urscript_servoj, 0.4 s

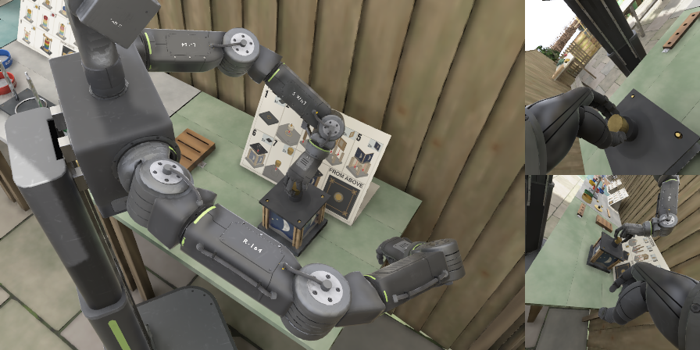R joints 68 61 -83 68 123 -74 -95, 504 -363 1054, 0 1 -100, -3 100 1, 18, tips 12 17 105, 13 61 105, 5 36 62, -8 33 55, -18 33 50. L joints 81 -1 -121 54 -42 76 58, 451 -28 992, 0 0 -100, 95 32 0, 26, tips 12 -19 105, 20 -57 106, 5 -57 105, -8 -34 48, -18 -34 44. Torso joints 915. Base. Camera 18 -743 2020, 27 59 -76, 91 -41 1
servoj([1.1891, 1.0615, -1.4543, 1.1858, 2.1542, -1.2951, -1.6654]) # right
rq_move(196) # right
set_thumb([0.012, 0.017, 0.105]) # right
set_index([0.013, 0.061, 0.105]) # right
set_middle([0.005, 0.036, 0.062]) # right
set_ring([-0.008, 0.033, 0.055]) # right
set_little([-0.018, 0.033, 0.050]) # right
servoj([1.4120, -0.0107, -2.1131, 0.9394, -0.7372, 1.3243, 1.0133]) # left
rq_move(174) # left
set_thumb([0.012, -0.019, 0.105]) # left
set_index([0.020, -0.057, 0.106]) # left
set_middle([0.005, -0.057, 0.105]) # left
set_ring([-0.008, -0.034, 0.048]) # left
set_little([-0.018, -0.034, 0.044]) # left
set_torso([0.915])
set_base([0.000, 0.000, 0.0000])

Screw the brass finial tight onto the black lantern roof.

servoj([1.1878, 1.0587, -1.4548, 1.1816, 2.1549, -1.2950, -1.6680]) # right
rq_move(197) # right
set_thumb([0.013, 0.017, 0.105]) # right
servoj([1.4593, 0.2459, -2.1097, 1.3336, -0.7557, 0.7563, 1.6676]) # left
rq_move(145) # left
set_thumb([0.012, -0.014, 0.105]) # left
set_index([0.020, -0.064, 0.106]) # left
set_middle([0.005, -0.063, 0.105]) # left
set_ring([-0.008, -0.034, 0.049]) # left
set_little([-0.018, -0.034, 0.045]) # left
set_torso([0.916])
